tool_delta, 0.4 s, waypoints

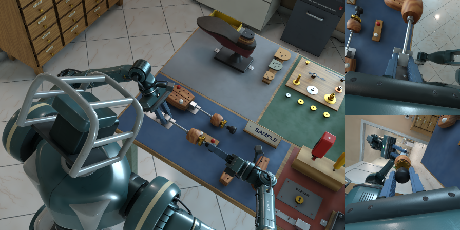R 224 1132 646, -81 0 59, 29 87 40, 30. L 63 1132 762, 47 82 -33, -58 0 -82, 22. Base. Camera 1308, 6 82 56, 100 -8 0

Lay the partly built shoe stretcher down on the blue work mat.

R500500496500500500514 L501500499500500500479 B500500500
